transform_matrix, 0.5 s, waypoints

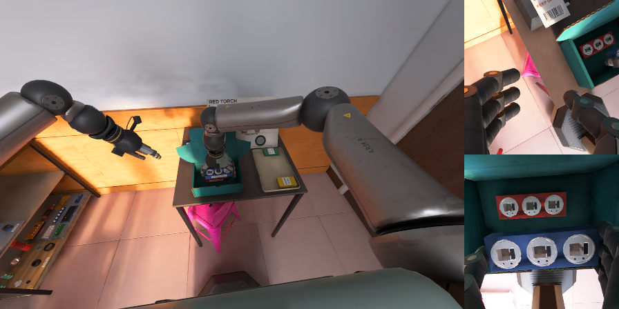R 564 4 917, 13 0 -99, 2 -100 0, 119, tips 0 -68 146, 23 68 147, 0 68 147, -23 68 147. L 595 266 1036, 29 -29 -91, -51 -85 10, 50, tips 0 35 145, 23 -33 147, 0 -33 147, -23 -33 147. Base. Camera 136 -7 1485, 68 -8 -73, -12 -99 0
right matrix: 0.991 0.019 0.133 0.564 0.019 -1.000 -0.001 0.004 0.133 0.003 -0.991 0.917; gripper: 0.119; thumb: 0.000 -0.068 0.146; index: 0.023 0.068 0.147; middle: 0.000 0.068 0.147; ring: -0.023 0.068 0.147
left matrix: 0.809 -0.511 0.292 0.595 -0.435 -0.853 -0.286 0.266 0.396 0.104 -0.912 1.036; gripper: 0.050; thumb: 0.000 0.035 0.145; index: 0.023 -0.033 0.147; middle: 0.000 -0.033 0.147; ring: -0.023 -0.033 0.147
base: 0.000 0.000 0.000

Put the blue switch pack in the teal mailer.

right matrix: 0.991 0.012 0.134 0.564 0.011 -1.000 0.007 0.012 0.135 -0.006 -0.991 0.917; gripper: 0.104; thumb: 0.000 -0.058 0.148; index: 0.023 0.060 0.149; middle: 0.000 0.062 0.149; ring: -0.023 0.066 0.147
left matrix: 0.808 -0.511 0.292 0.594 -0.436 -0.853 -0.286 0.265 0.395 0.103 -0.913 1.036
